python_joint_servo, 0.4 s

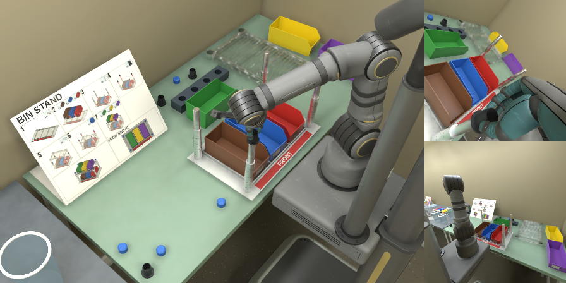R joints -65 -3 -5 111 -26 99 137, 262 186 261, 0 0 -100, 26 -97 0, 18, tips 13 23 104, 18 54 105, 3 54 105. Torso joints 580. Base. Camera -201 884 1146, 44 -51 -74, -75 -66 1
arm.servo_j([-1.135, -0.047, -0.084, 1.936, -0.445, 1.729, 2.396])
arm.gripper.move(0.018)
arm.move_thumb(0.013, 0.023, 0.104)
arm.move_index(0.018, 0.054, 0.105)
arm.move_middle(0.003, 0.054, 0.105)
torso.move(0.580)
base.move(0.000, 0.000, 0.000)

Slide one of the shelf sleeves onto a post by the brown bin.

arm.servo_j([-1.133, -0.038, -0.084, 1.950, -0.445, 1.707, 2.403])
arm.gripper.move(0.003)
arm.move_thumb(0.014, 0.035, 0.101)
arm.move_index(0.017, 0.047, 0.103)
arm.move_middle(0.004, 0.051, 0.104)
